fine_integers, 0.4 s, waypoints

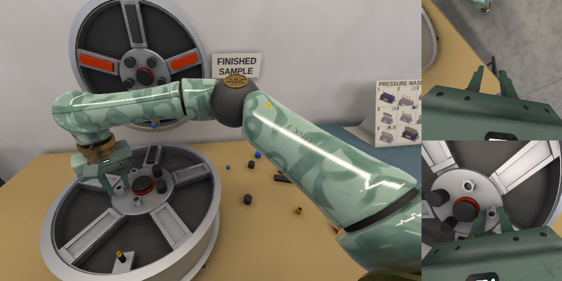R 557 13 187, 0 0 -100, -9 100 0, 28. L 385 423 269, -1 0 -100, -28 96 0, 35. Base. Head -32 34. Camera 188 -46 526, 71 -44 -56, -52 -85 0
55650,1257,18652,1371,-31356,18,2812,38508,42303,26855,4362,-31047,-1,3485,0,0,0,-5527,5935

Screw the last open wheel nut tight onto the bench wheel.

55661,1325,18578,14337,-27912,16,2812,38498,42283,26864,4362,-31048,-9,3485,4,-5,-3,-5519,5935
